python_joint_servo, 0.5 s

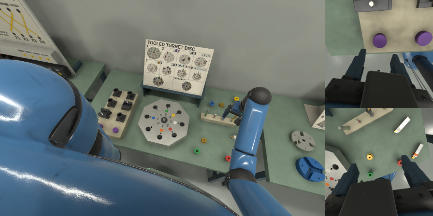R joints -10 24 95 0 -113 10, 573 -130 1076, 10 2 -99, 0 -100 -2, 94. L joints 68 7 90 0 -97 -68, 227 587 918, 0 0 -100, 1 -100 0, 55. Torso joints 831. Base. Head 28 58. Camera 90 33 1742, 46 25 -85, 48 -88 0
right.servo_j([-0.173, 0.419, 1.652, 0.001, -1.966, 0.172])
right.gripper.move(0.094)
left.servo_j([1.192, 0.118, 1.576, -0.001, -1.694, -1.182])
left.gripper.move(0.055)
torso.move(0.831)
base.move(0.000, 0.000, 0.000)
head.move(0.497, 1.016)

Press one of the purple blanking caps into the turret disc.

right.servo_j([-0.172, 0.418, 1.655, 0.001, -1.967, 0.172])
left.servo_j([1.149, 0.154, 1.380, 0.000, -1.533, -1.139])
